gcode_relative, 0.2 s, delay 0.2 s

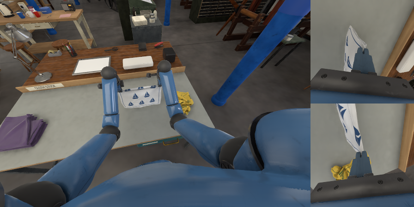R 656 -160 1085, 33 1 -94, 94 0 33, 2. L 657 138 1085, 33 0 -95, 95 0 33, 2. Base. Head -11 55. Camera 100 -14 1656, 56 -11 -82, -20 -98 0

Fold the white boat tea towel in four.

T1 G91 G1 X22.3 Y0.5 Z-1.9 A0.2 B-1.1 C0.0 S1.7
T2 G91 G1 X22.0 Y-0.2 Z-1.8 A0.1 B-1.5 C0.5 S2.6
